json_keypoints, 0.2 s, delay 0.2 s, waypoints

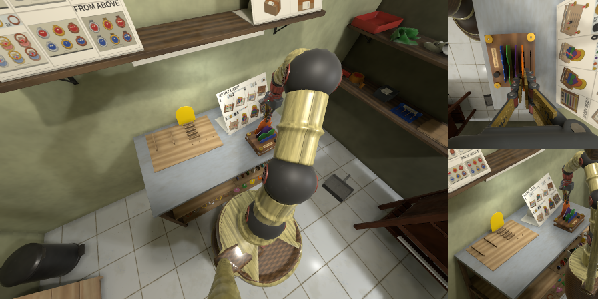R 480 -394 187, 0 0 -100, 100 0 0, 2. Base. Camera 37 153 874, 46 -26 -85, -49 -87 0
{"arm": {"points": [479.7, -393.7, 306.6, 468.8, -394.0, 186.6, 490.4, -393.9, 186.6]}, "base": [0.0, 0.0, 0.000]}

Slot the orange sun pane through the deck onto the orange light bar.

{"arm": {"points": [480.7, -393.5, 305.3, 470.7, -393.8, 185.3, 490.8, -393.7, 185.3]}, "base": [-0.4, 0.1, 0.000]}
